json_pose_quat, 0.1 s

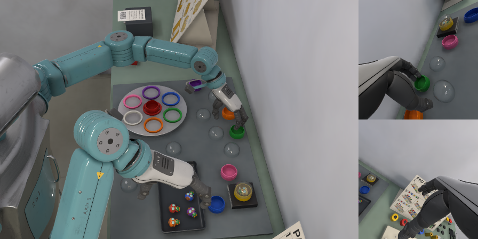R 541 -171 1231, 0 0 -100, 100 0 0, 96, tips 15 -12 123, 21 106 124, 4 106 125. L 677 309 912, -1 0 -100, -88 48 1, 60, tips 15 -10 125, 22 -84 125, 4 -85 125. Base. Camera 581 -563 1896, -5 66 -75, 100 7 0
{"right": {"position": [0.541, -0.171, 1.231], "rotation": [0.000, 0.707, 0.707, 0.002], "gripper": 0.096, "thumb": [0.015, -0.012, 0.123], "index": [0.021, 0.106, 0.124], "middle": [0.004, 0.106, 0.125]}, "left": {"position": [0.677, 0.309, 0.912], "rotation": [0.003, 0.510, -0.860, -0.002], "gripper": 0.060, "thumb": [0.015, -0.010, 0.125], "index": [0.022, -0.084, 0.125], "middle": [0.004, -0.085, 0.125]}, "base": [0.000, 0.000, 0.000]}

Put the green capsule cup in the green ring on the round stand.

{"right": {"rotation": [-0.001, 0.707, 0.707, 0.002]}, "left": {"position": [0.708, 0.301, 0.911], "rotation": [-0.002, 0.517, -0.856, -0.001], "gripper": 0.059, "thumb": [0.015, -0.009, 0.125], "index": [0.021, -0.084, 0.125]}}
